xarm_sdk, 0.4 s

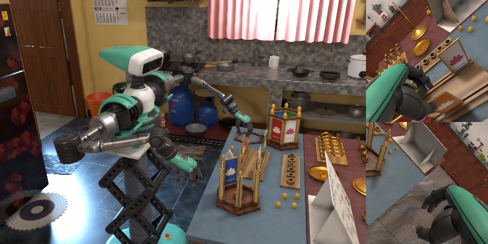R 397 -401 331, 0 0 -100, 96 26 0, 34, tips 15 22 124, 24 71 125, 6 72 125, -10 40 66, -21 39 60. L 504 348 199, 4 -1 -100, -99 10 -5, 24, tips 15 -28 125, 24 -66 125, 6 -66 125, -10 -40 66, -22 -39 59. Base. Camera 713 -1379 1031, -29 87 -40, 95 31 -2
right.set_servo_cartesian([396.8, -400.6, 330.8, -179.7, 0.1, 105.2])
right.set_gripper_position(301)
right.move_thumb(15.4, 22.2, 124.1)
right.move_index(23.6, 70.9, 125.3)
right.move_middle(6.2, 71.5, 125.4)
right.move_ring(-9.9, 40.1, 66.2)
right.move_little(-21.2, 39.1, 59.8)
left.set_servo_cartesian([504.1, 348.3, 198.6, -177.4, -0.2, -95.5])
left.set_gripper_position(210)
left.move_thumb(15.2, -27.5, 124.6)
left.move_index(23.8, -66.3, 125.2)
left.move_middle(6.3, -66.1, 125.3)
left.move_ring(-9.6, -40.3, 65.6)
left.move_little(-21.5, -39.1, 59.3)
base.move(0.0, 0.0, 0.0)

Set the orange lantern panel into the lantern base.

right.set_servo_cartesian([396.5, -400.5, 331.0, -179.7, 0.1, 105.2])
right.set_gripper_position(307)
right.move_thumb(15.4, 22.1, 124.1)
right.move_index(23.6, 70.8, 125.3)
right.move_ring(-9.9, 40.0, 66.4)
right.move_little(-20.5, 39.0, 59.2)
left.set_servo_cartesian([505.2, 348.5, 188.9, -177.3, -0.1, -95.5])
left.set_gripper_position(205)
left.move_thumb(15.3, -27.7, 124.5)
left.move_index(23.7, -65.9, 125.2)
left.move_ring(-9.6, -40.8, 65.9)
left.move_little(-21.3, -38.6, 59.1)
